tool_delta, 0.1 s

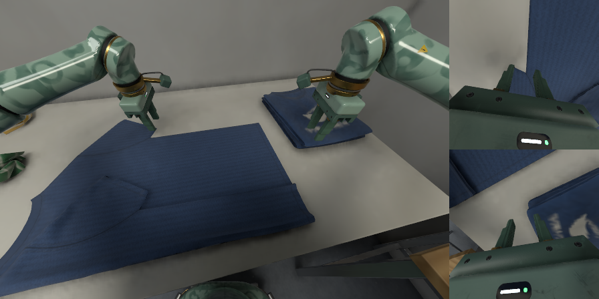R 257 289 312, 0 100 -1, -2 1 100, 40. L -235 319 387, 0 99 14, 1 14 -99, 40. Base. Head 0 50. Camera 1193, 0 77 64, 100 0 0

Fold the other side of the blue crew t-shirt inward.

R507506500500500499500 L491499500499500499500 B500500500
